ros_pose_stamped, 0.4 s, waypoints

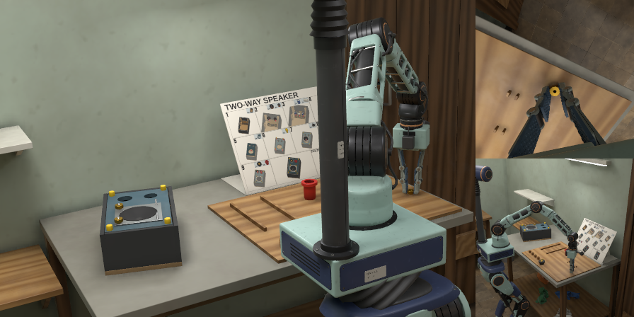R 427 -444 35, 0 0 -100, -76 -65 0, 20. Base. Camera -1165 812 796, 87 -39 -31, -43 -90 -7
pose: {position: {x: 0.4267, y: -0.4440, z: 0.0352}, orientation: {x: 0.908, y: -0.419, z: -0.001, w: 0.000}}
gripper: {position: 0.0195}
base: {forward: 0.0000, left: 0.0000, turn_left: 0.000}

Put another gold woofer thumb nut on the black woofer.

pose: {position: {x: 0.4311, y: -0.4116, z: 0.0744}, orientation: {x: 0.944, y: -0.329, z: 0.000, w: 0.000}}
gripper: {position: 0.0080}
base: {forward: 0.0000, left: -0.0001, turn_left: 0.000}
